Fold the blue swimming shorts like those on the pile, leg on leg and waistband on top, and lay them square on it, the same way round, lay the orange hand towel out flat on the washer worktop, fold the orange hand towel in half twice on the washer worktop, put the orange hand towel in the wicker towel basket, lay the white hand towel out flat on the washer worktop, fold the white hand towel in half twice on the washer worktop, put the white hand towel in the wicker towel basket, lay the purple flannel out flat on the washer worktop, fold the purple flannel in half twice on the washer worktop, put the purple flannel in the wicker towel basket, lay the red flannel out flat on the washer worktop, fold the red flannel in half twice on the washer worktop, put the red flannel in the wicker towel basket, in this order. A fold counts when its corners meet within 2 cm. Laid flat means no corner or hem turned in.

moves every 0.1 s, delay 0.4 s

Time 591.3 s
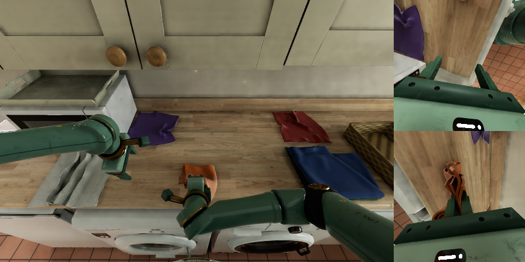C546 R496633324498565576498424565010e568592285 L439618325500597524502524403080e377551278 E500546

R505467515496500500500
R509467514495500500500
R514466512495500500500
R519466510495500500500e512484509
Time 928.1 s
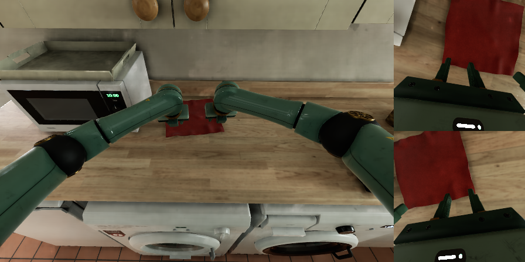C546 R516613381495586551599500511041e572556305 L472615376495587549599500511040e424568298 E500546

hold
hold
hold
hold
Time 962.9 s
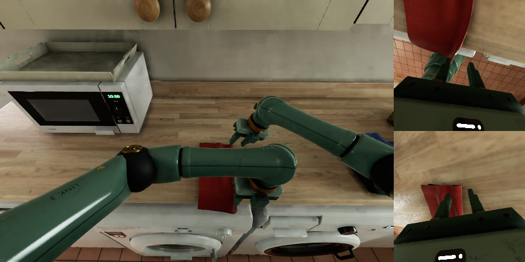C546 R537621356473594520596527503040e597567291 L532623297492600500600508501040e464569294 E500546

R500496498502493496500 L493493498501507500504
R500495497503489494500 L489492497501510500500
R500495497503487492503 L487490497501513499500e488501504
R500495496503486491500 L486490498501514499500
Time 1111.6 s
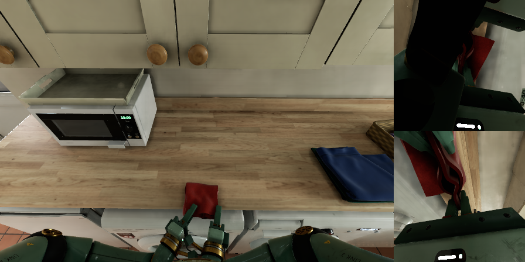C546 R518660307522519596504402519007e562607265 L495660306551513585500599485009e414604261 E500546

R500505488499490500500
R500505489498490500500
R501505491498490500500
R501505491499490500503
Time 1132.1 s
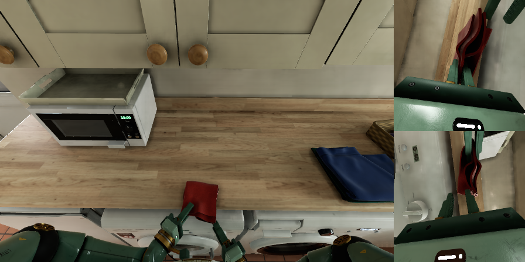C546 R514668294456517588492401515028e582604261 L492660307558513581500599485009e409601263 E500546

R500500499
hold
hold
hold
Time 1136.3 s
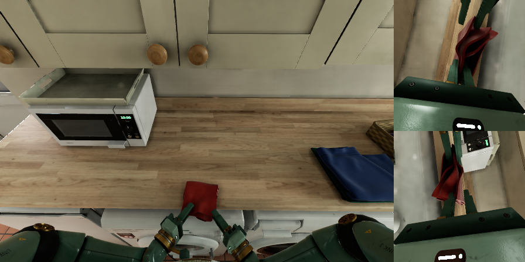C546 R512658302443507582496400505022e586598270 L492660307558513581500599485009e409601263 E500546

R500502500
R500502500
hold
hold
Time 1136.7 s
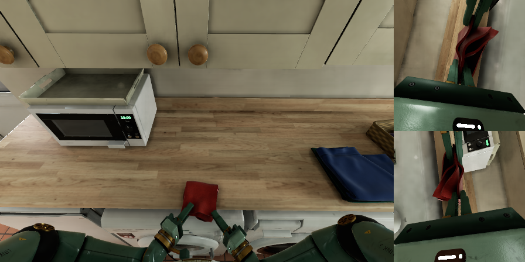C546 R512659302443507582496400505003e586599269 L492660307558513581500599485009e409601263 E500546

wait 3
R500497500
R500495500
R500493499
R501493499499500499500
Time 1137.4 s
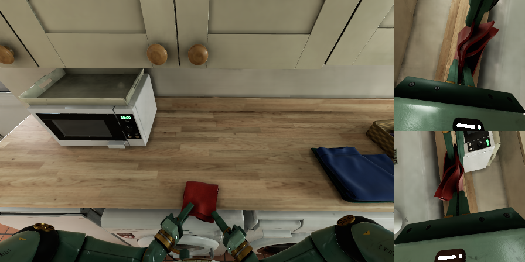C546 R512659302443507582496400505003e585599269 L492660307558513581500599485009e409601263 E500546

R501494500
R500496500
R500497499
R500498498500501500500
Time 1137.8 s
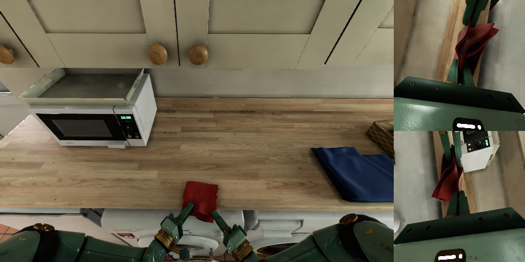C546 R512657302443508582495400506003e587597270 L492660307558513581500599485009e409601263 E500546

R500500497
R499501496501501501500
R499501495501501501500
R500501495
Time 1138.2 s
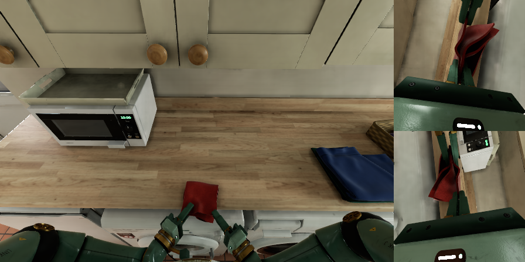C546 R513655301443508582495400507003e588597270 L492660307558513581500599485009e409601263 E500546

R500501496
R500502497501501500500
hold
hold
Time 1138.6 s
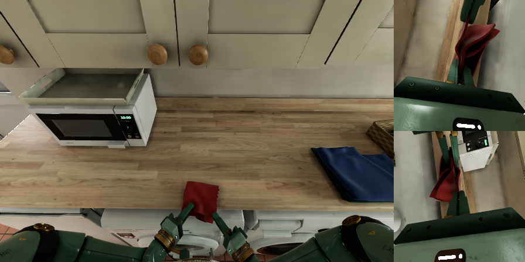C546 R512656300444507583496400506003e588598269 L492660307558513581500599485009e409601263 E500546

hold
hold
hold
R500500499500500500516
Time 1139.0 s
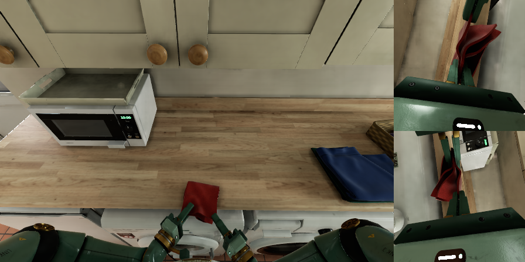C546 R512657299445507583496400505003e587599268 L492660307558513581500599485009e409601263 E500546

R501501498
R502503495499500500509
R506504489497500499500
R510503483496501497497
R510501484495502496500
R507499489493502496495
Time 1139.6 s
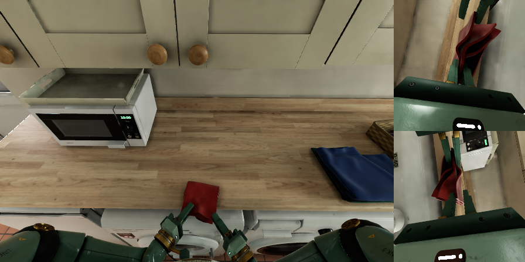C546 R513657298445507583496400505023e587599267 L492660307558513581500599485009e409601263 E500546

R503494498491502495500e510490508
R501488504490503494496e510486513
R499483508489503494500
R498482509489503494500
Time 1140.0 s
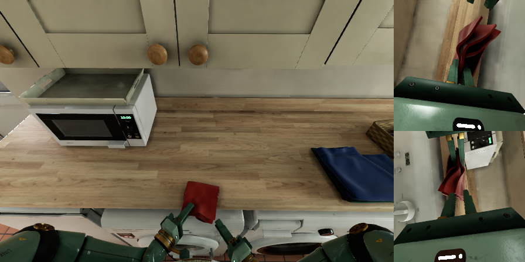C546 R516658292447515584492401512015e592598265 L492660307558513581500599485009e409601263 E500546

R497486510489503494500
R496491511489503494497
R496495513490503494500
R495497515489503494500
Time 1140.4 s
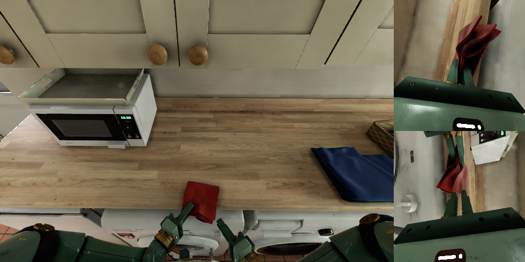C546 R516653294453532582484405528011e597592271 L492660307558513581500599485009e410601263 E500546

R494497518489503495500e494489519
R493498519489503495494
R493499519489503495500
R494499518488503495500
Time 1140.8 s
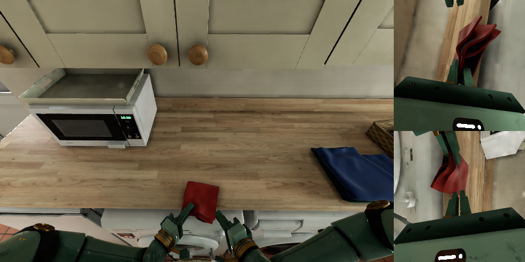C546 R515649298459547578478412541006e597589274 L492660307558513581500599485009e410601263 E500546

R495501516489502495500
R494503515490502495500
R495507514490503496500
R495511512491502496500
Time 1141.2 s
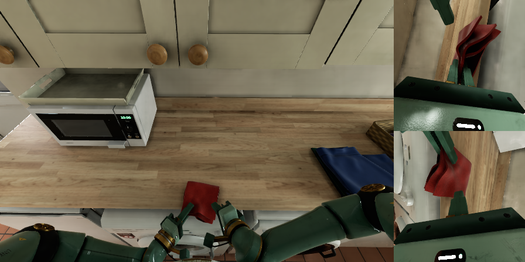C546 R512648307467564569473423558000e593583283 L492660307558513581500599485009e409601263 E500546

R496513510493502496500
R497513508494502497500e487497509
R497511505495501498500
R498508503496501499500
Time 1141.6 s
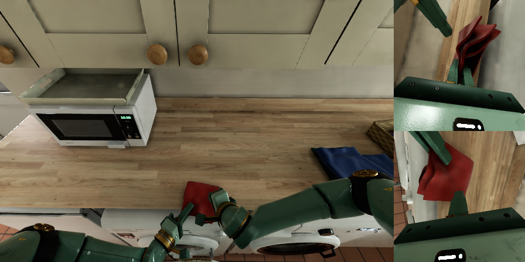C546 R510651313474576560470435570000e588580289 L492660307558513581500599485009e409601263 E500546

hold
hold
R501500500
hold
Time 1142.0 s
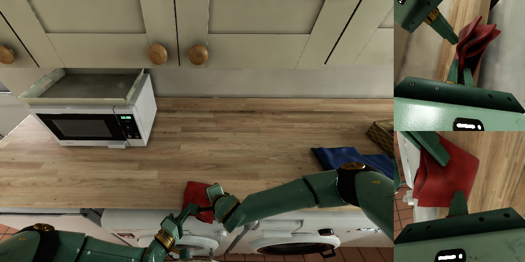C546 R508656316479582554469442575000e583580291 L492660307558513581500599485009e409601263 E500546

hold
R500500500
R500501500
R500503500
R500504499
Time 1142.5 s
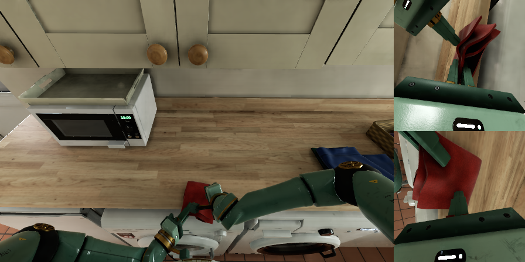C546 R508657317479582553469443576000e583580291 L492660307558513581500599485009e409601263 E500546

R500504499
hold
hold
hold
hold
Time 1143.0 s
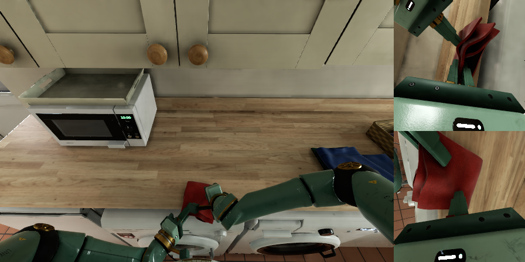C546 R508658317479582553469443576000e583580291 L492660307558513581500599485009e409601263 E500546

R500501500
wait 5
R500501500
hold
hold
hold
hold
L501497499500500500518
L502495497500500500525
L502496492e499499500
L501502487498499500504
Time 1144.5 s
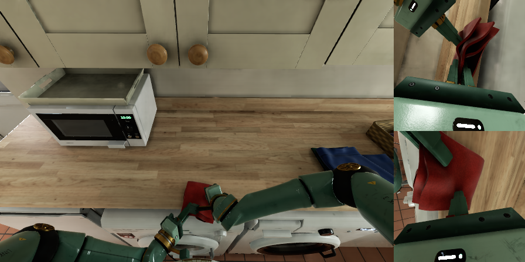C546 R508659317479582553469443576000e583581291 L492660307558513581500599485009e409601263 E500546

L500500485496498500500
L498500483495497501503
L497499484495497501500
L496498486494497501500
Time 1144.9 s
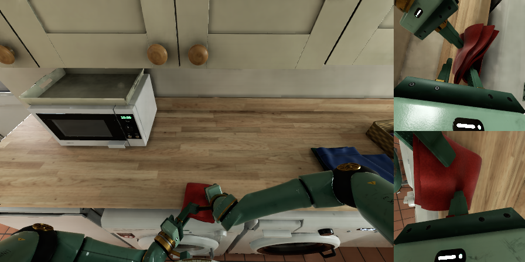C546 R508659317479582553469443576000e583581291 L492659304557513581500599484037e409601262 E500546

L494496487492496501500
L491494489491496501500
L490491490490496501500
L489490492490496501503
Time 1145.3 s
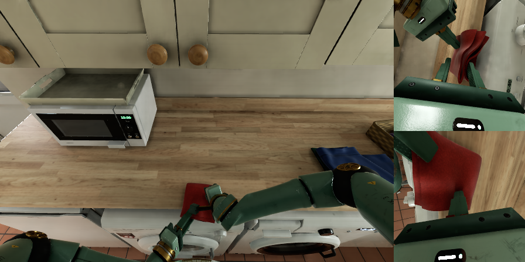C546 R508659317479582553469443576000e583581291 L491658297553521582500597476040e406602259 E500546

L490491495491496502500e487493500
L490492498491496502500e489493502
L490492501491496502500e489492502
L488492504491496502500
